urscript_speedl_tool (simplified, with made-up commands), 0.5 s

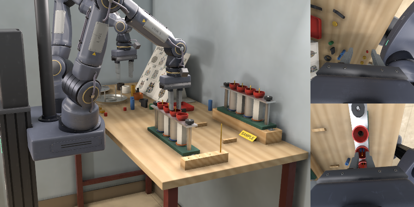R 76 400 1445, 1 100 -2, -91 0 -41, 20. L -139 342 1759, 0 100 0, -77 0 -64, 57. Base. Camera 549, 0 26 97, 100 0 0

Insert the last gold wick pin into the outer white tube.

right: speedl(in_tool([0.026, -0.006, -0.072, 0.00, 0.00, 0.00]), a=5)
right: rq_move(201)
left: speedl(in_tool([0.000, 0.001, 0.000, 0.00, 0.00, 0.00]), a=5)
left: rq_move(123)
set_base([0.000, 0.000, 0.000])
